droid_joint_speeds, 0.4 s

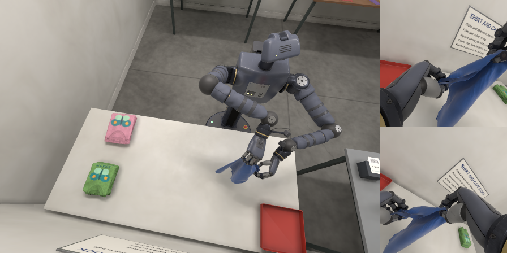R joints 129 16 -109 97 70 -83 86, 594 -48 462, 29 -19 -94, 94 -12 32, 0, tips 16 44 123, 21 58 125, 4 57 125, -13 53 122, -27 55 110. L joints 72 43 -74 110 35 -40 113, 608 18 337, 21 -83 -51, -98 -19 -8, 0, tips 16 -43 122, 21 -57 125, 4 -58 124, -12 -55 122, -28 -56 109. Torso joints 731. Base. Camera 843 -304 1298, -41 -7 -91, -17 99 1

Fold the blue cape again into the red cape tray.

[-0.04, 0.03, 0.04, 0.05, -0.13, 0.23, -0.18, 1.00, 0.000, 0.000, 0.000, 0.000, 0.000, 0.000, 0.000, 0.000, 0.000, 0.000, 0.000, 0.000, 0.000, 0.000, 0.000, 0.51, 0.22, -0.48, -0.26, 1.20, 0.56, -1.16, 1.00, 0.000, 0.000, 0.000, 0.000, 0.000, 0.000, 0.000, 0.000, 0.000, 0.000, 0.000, 0.000, 0.000, 0.000, 0.000, -0.005, 0.000, 0.000, 0.000]
